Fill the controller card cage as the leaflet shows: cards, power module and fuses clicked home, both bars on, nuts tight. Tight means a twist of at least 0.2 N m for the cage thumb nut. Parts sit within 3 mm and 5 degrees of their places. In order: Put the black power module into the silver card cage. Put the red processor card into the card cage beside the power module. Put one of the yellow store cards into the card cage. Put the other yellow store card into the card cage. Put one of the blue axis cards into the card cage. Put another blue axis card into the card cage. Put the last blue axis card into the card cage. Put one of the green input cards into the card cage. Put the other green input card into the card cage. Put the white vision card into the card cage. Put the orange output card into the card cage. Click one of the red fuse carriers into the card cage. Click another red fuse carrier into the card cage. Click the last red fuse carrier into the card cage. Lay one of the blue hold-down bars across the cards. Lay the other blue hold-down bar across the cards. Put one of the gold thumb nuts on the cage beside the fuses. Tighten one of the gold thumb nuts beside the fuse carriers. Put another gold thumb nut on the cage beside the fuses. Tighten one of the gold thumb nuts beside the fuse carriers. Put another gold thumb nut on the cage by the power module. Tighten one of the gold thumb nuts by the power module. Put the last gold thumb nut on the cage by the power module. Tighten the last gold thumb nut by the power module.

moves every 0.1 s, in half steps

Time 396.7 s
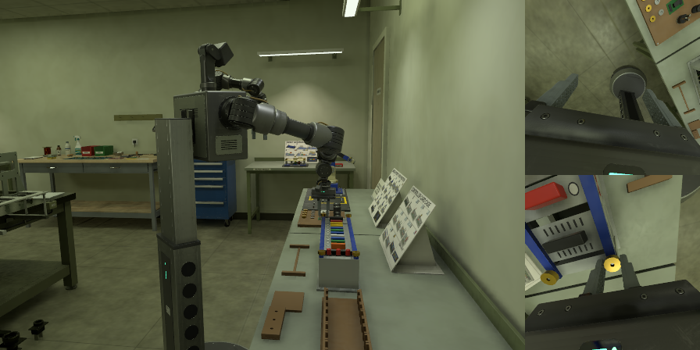C509 R572620717500600500405500530026e571527662 L497535823500600500554500416110e436452820

R500500500500622500500e500502500
R500500500500620500500
R500500500500622500500
R500500500500612500500
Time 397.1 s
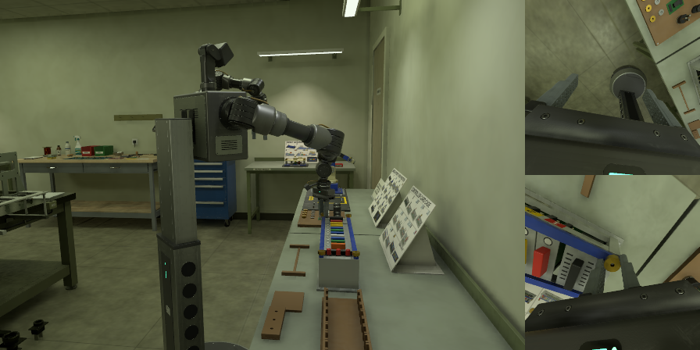C509 R572620717500600500457500590026e570529661 L497535823500600500554500416110e436452820

R500500500500576500500
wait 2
R500500500500500500500
hold
R500500500500500500510
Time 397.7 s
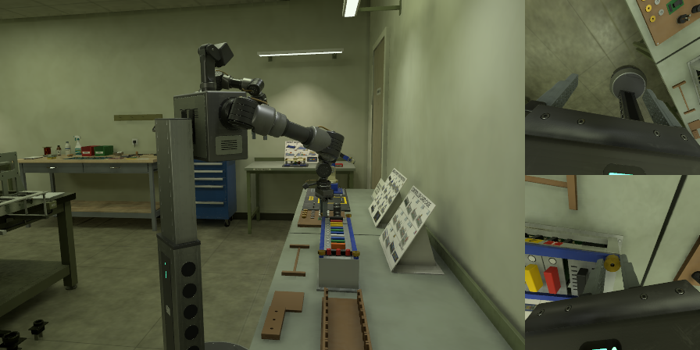C509 R572620717500600500479500598026e570532660 L497535823500600500554500416110e436452820

R500500500500500500508
hold
hold
R500500500500476500500
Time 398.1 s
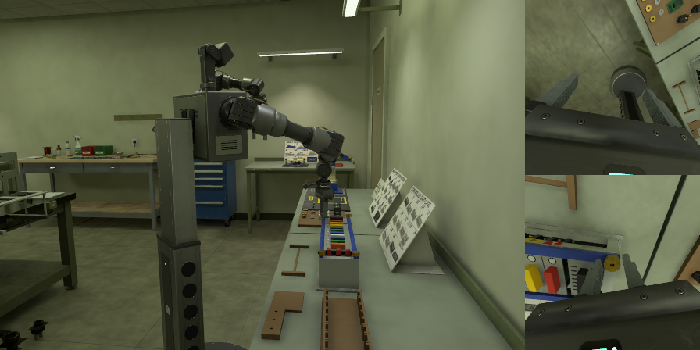C509 R572620717500600500479500598034e570532660 L497535823500600500554500416110e436452820

R500500500500432500500e504482504
R500500500500396500500e510458508
R500498498500382500500
R500498498500380500500e509460512
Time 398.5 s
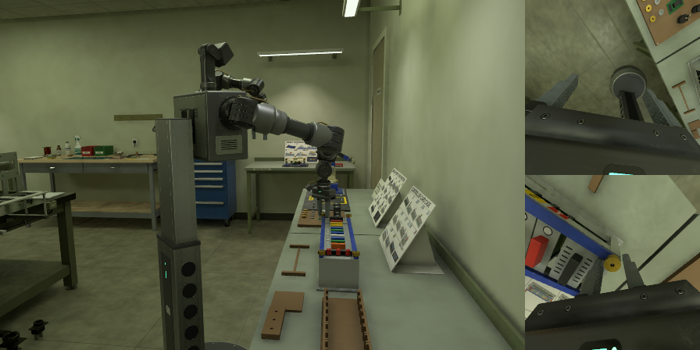C509 R572620717500600500428500569034e571526662 L497535823500600500554500416110e436452820

R498500500500380500500
R500500500500380500500
R500500500500380500500
R500498500500382500500
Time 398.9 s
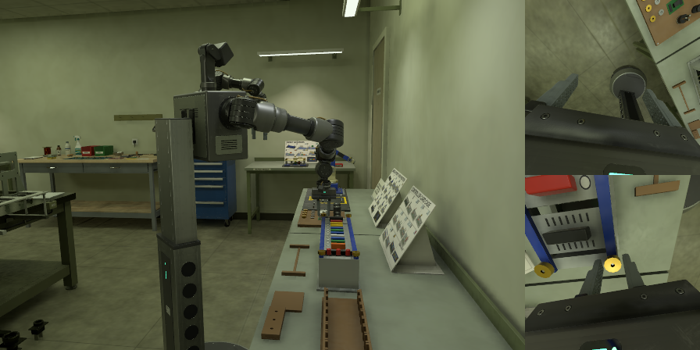C509 R572620717500600500400500495034e572520664 L497535823500600500554500416110e436452820

R498500500500380500500
R500498500500380500500
R500500500500380500500
R500498500500382500500e499470516
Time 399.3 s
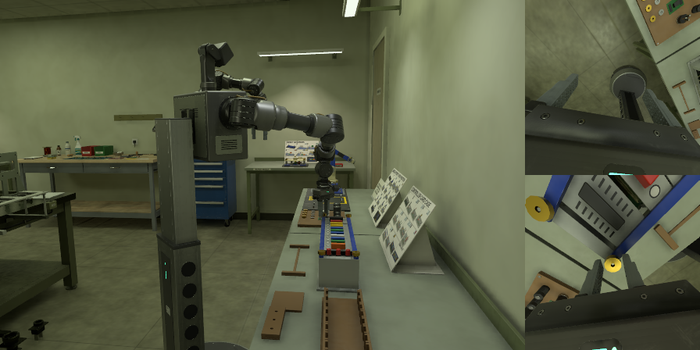C509 R572620717500600500436500423034e572515666 L497535823500600500554500416110e436452820

R498500500500380500500
R500498500500382500500
R500500500500382500500
R500500500500380500500e498490504
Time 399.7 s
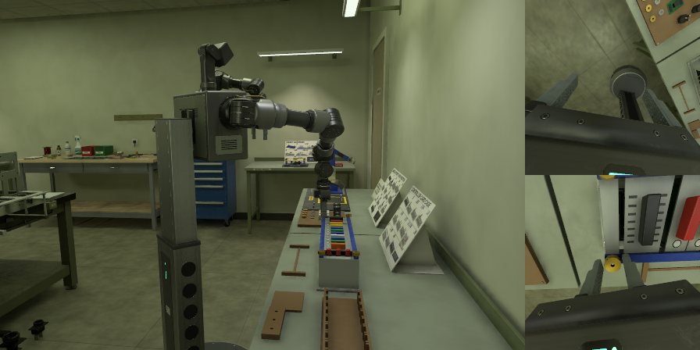C509 R572620717500600500513500401034e571510670 L497535823500600500554500416110e436452820

R502500498500380500500e502504494
R500500498500382500500
R500500500500382500500e498496502
R500498500500380500500e500500498
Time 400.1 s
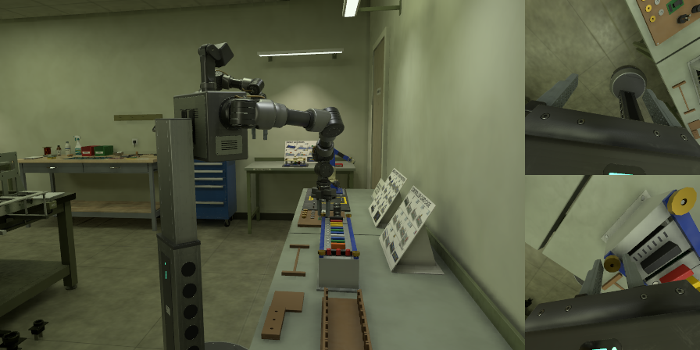C509 R572620717500600500581500442034e571509671 L497535823500600500554500416110e436452820

R500500498500380502500e502506494
R500500500500380502500e500498500
R500500500500380500500e500498500
R500500500502380500500e502500496
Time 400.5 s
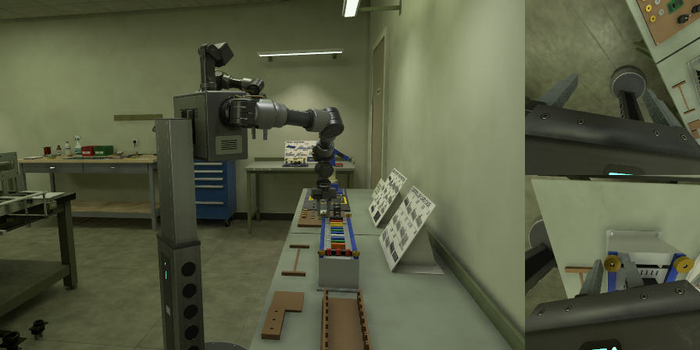C509 R572620717500600499598500521034e571510670 L497535823500600500554500416110e436452820

R500500500502380500500e502502496
R500498500500380500500e500500500
R500500500500380500500
R500500500500406500500
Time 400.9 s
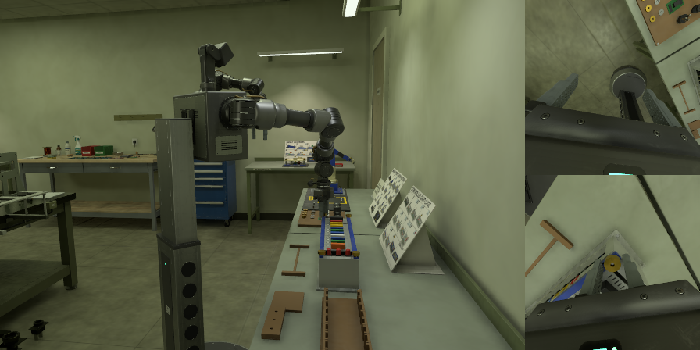C509 R572620717500600500552500586034e571510670 L497535823500600500554500416110e436452820

R500500500500448500500
hold
hold
R500498500500502500466
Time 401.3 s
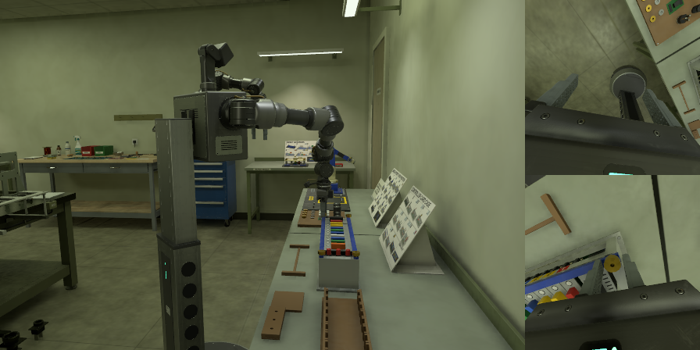C509 R572620717500600500530500595034e571508671 L497535823500600500554500416110e436452820

hold
hold
hold
hold
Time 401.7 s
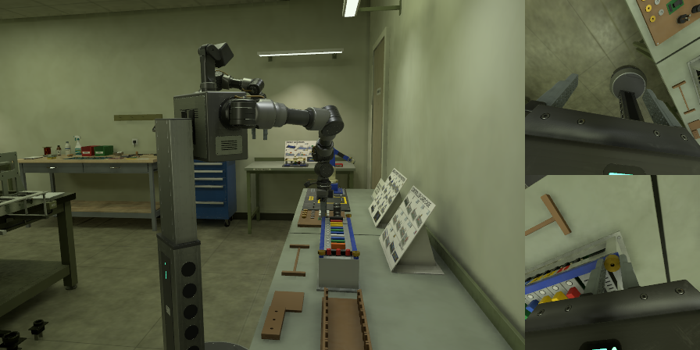C509 R572620717500600500531500595025e571508671 L497535823500600500554500416110e436452820

hold
R500500500500524500500
R500500500500568500500
R500500500500604500500
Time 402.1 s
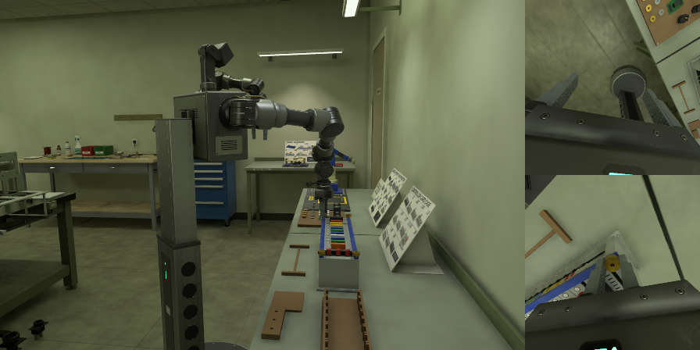C509 R572620717500600500557500582024e571509670 L497535823500600500554500416110e436452820

R500500500500618500500
R500500500500620500500
R500500500500620500500
R500500500500620500500
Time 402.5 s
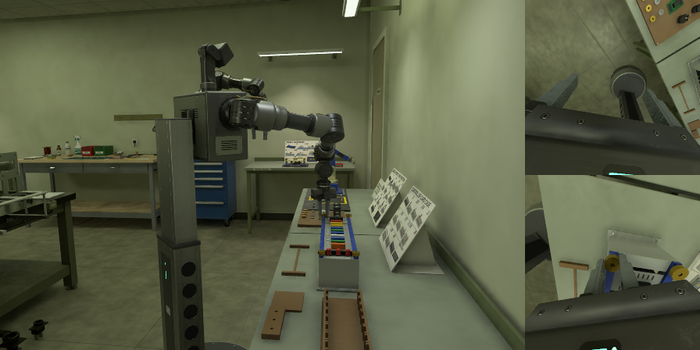C509 R572620717500600500599500514024e572516666 L497535823500600500554500416110e436452820

R500500500500620500500
R500500500500620500500
R500500500500620500500
R500500500500622500500e498520490
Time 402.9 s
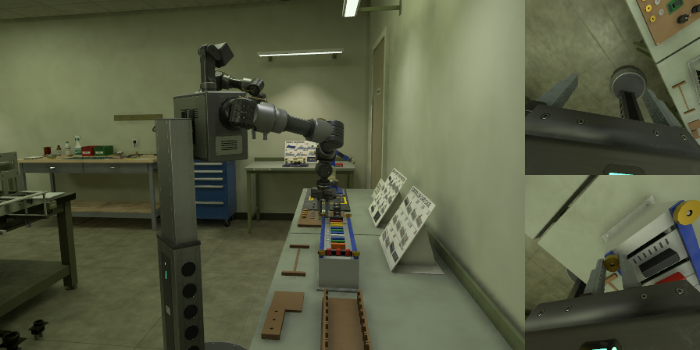C509 R572620717500600500577500437024e572522663 L497535823500600500554500416110e436452820

R500500500500620500500
R502500500500620500500
R502500500500618500500
R502500500500620500500e498512496
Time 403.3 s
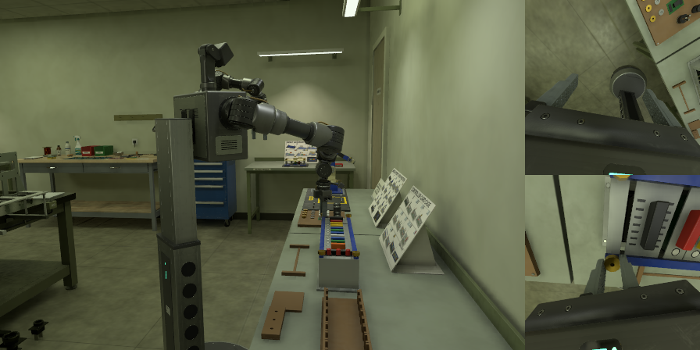C509 R572620717500600500507500400024e571526662 L497535823500600500554500416110e436452820

R502500500500620500500e500500498
R502500500500620500500e500498500
R502500500500622500500e500500496
R502500500500622500500e500500496
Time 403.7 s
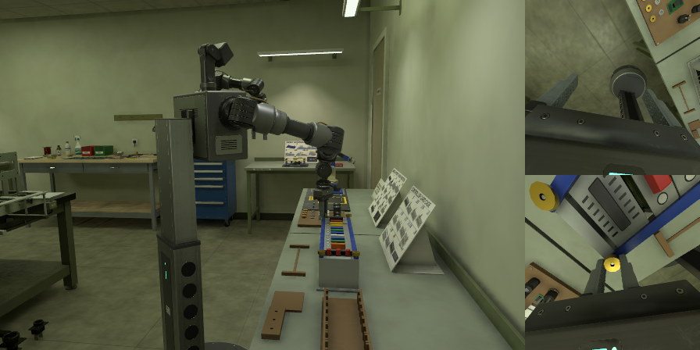C509 R572620717500600500431500428024e571527661 L497535823500600500554500416110e436452820

R502500500500620500500e500498500
R502500498500620500500e500500500
R502500498500620500500e500500502
R502500498500620500500e500504498
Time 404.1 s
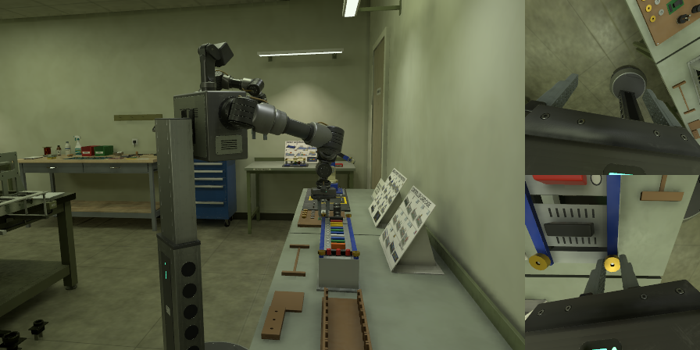C509 R572620717500600500400500502024e571527662 L497535823500600500554500416110e436452820

R500500498500620500500e500500500
R500500498500620500500e500498500
R500500498500620500500e500498500
R500500498500622500500
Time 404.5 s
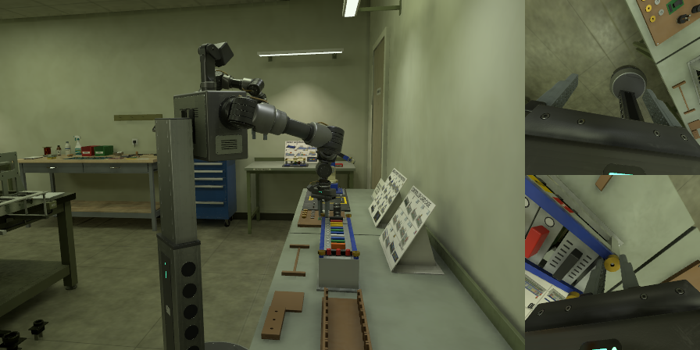C509 R572620717500600500433500575024e571527662 L497535823500600500554500416110e436452821

R500500500500622500500
R500500500500596500500
R500500500500552500500
hold
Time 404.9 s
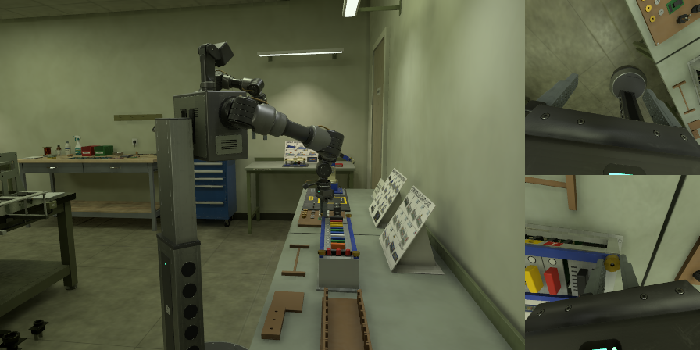C509 R572620717500600500481500598024e570531661 L497535823500600500554500416110e436452821

hold
hold
R500500500500498500510
hold
R500500500500500500500
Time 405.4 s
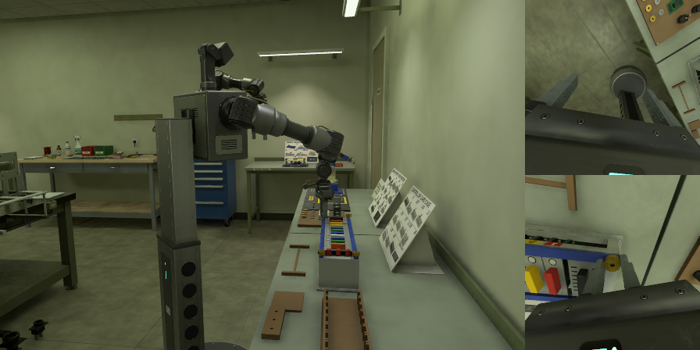C509 R572620717500600500481500598034e570531661 L497535823500600500554500416110e436452821

hold
R500500500500476500500e504488502
R500500498500432500500
R500498500500396500500
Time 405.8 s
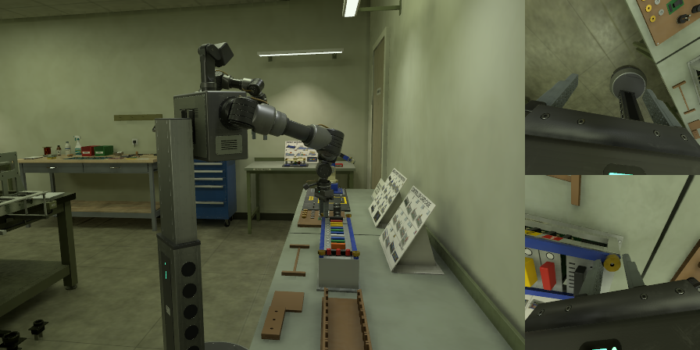C509 R572620717500600500463500593034e570529661 L497535823500600500554500416110e436452820

R500498500500382500500
R500500500500380500500e506470510
R500500500500380500500
R498500500500380500500
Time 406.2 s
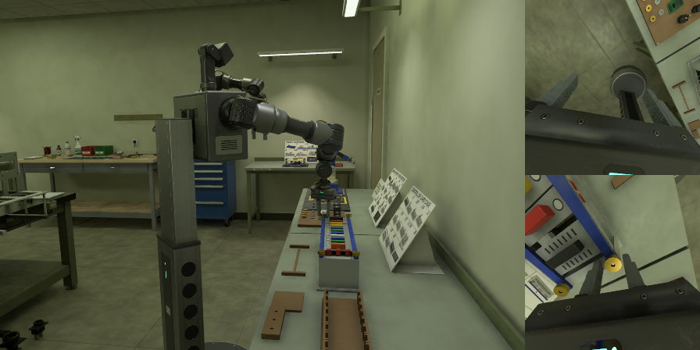C509 R572620717501600500407501536034e571524663 L497535823500600500554500416110e436452820

R498498500500380500500
R498500498500380500500e503470512
R500498500500380500500
R500500500500380500500
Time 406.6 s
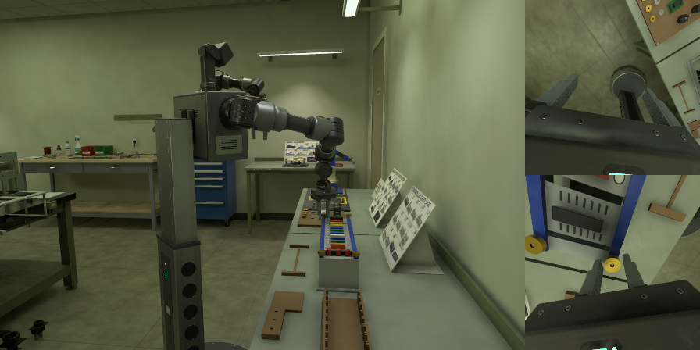C509 R572620717500600500410500457034e572518665 L497535823500600500554500416110e436452820

R500500500500380500500
R500500500500380500500e499470516
R500500500500380500500
R500498500500380500500
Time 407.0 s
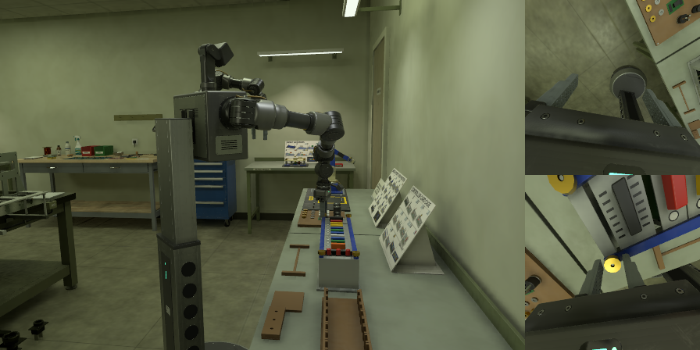C509 R572620717500600500471500404034e572513668 L497535823500600500554500416110e436452820

R500498500500382500500
R500498500500380500500e498490506
R500500500500380500500e500502498
R500500498500380500500e502506494
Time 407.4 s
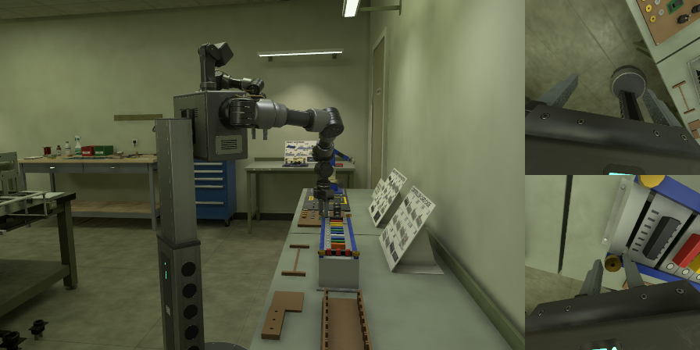C509 R572620717500600500551500414034e571510670 L497535823500600500554500416110e436452820

R502500500500382500500e500500498
R502500500500380500500e500500498
R500500500500380500500e500500500
R498500500500380500500e500500498
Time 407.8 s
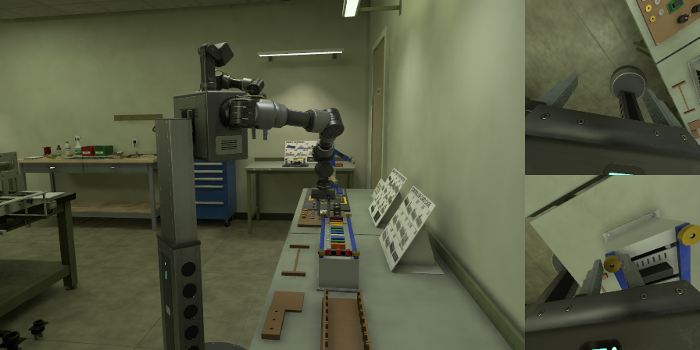C509 R572620717500600500597500478034e571510670 L497535823500600500554500416110e436452820

R500500500500380500500e500498498
R500500500500380500500e498496504
R500500498500380500500e500498500
R500498500500380500500e502504496
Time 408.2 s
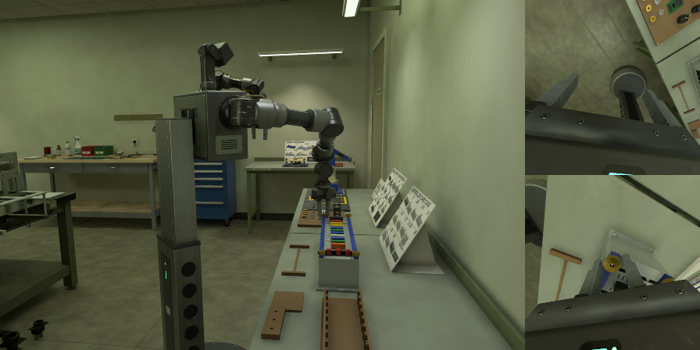C509 R572620717500600500582500557034e571510670 L497535823500600500554500416110e436452821

R500500498500380502500
R500498500500404502500
R500498500500450500500
hold
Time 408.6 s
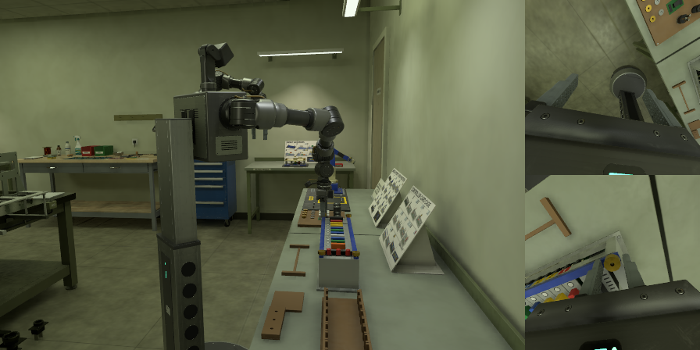C509 R572620717500600500533500594034e571509671 L497535823500600500554500416110e436452820

R500500500500498500500
R500500500500500500466
hold
hold
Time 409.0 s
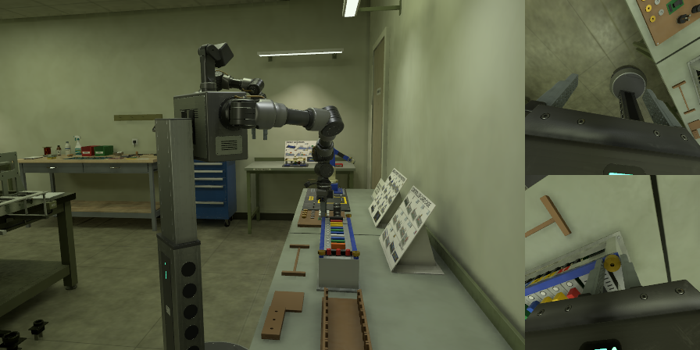C509 R572620717500600500533500595027e571508671 L497535823500600500554500416110e436452820

hold
R500500500500524500500
R500500500500568500500
R500500500500604500500
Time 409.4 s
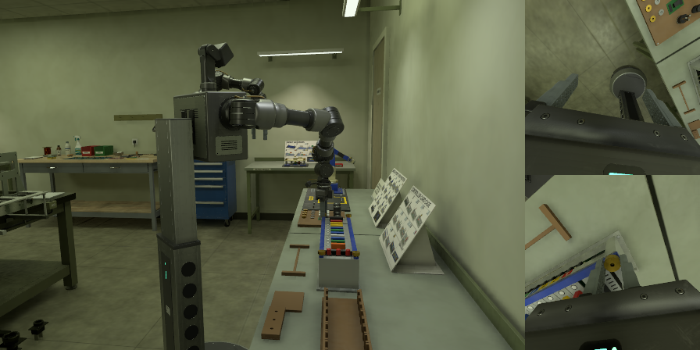C509 R572620717500600500550500586026e571510670 L497535823500600500554500416110e436452820

R500500500500618500500
R500500500500620500500
R500500500500618500500
R500500500500620500500
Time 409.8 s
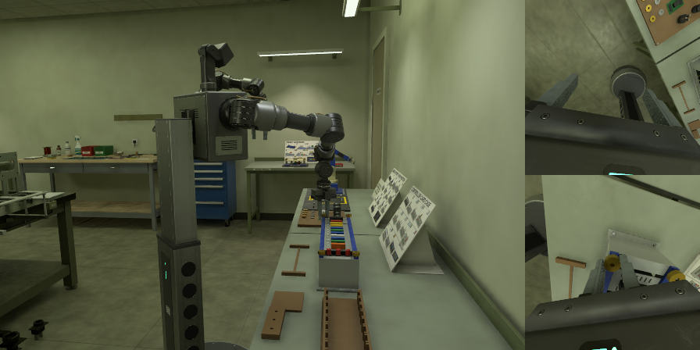C509 R572620717500600500597500523026e572516666 L497535823500600500554500416110e436452820

R500500502500620500500
R500500502500620500500
R500500502500620500500
R502500502502620500500
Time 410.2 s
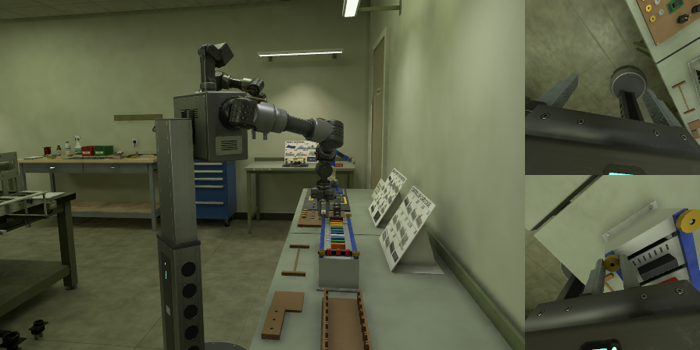C509 R572620717500600499583500445026e572522664 L497535823500600500554500416110e436452820

R502500502500620500500
R502500500500620500500
R502500500500620500500e498510494
R502500500500620498500
